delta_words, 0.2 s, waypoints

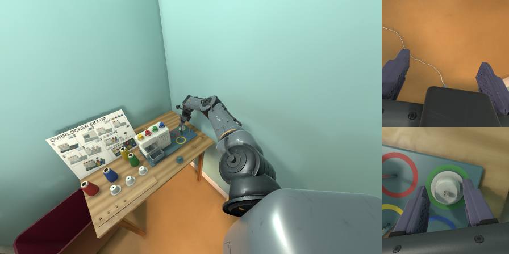R -75 728 797, -31 94 14, 41 0 91, 46. L -302 794 -54, 0 100 0, 7 0 100, 94. Base. Head -86 44. Camera 804, 0 69 72, 100 0 0

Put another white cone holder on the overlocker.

R up 51 away 1 tipaway 0 open 4 L away 1 B500500500
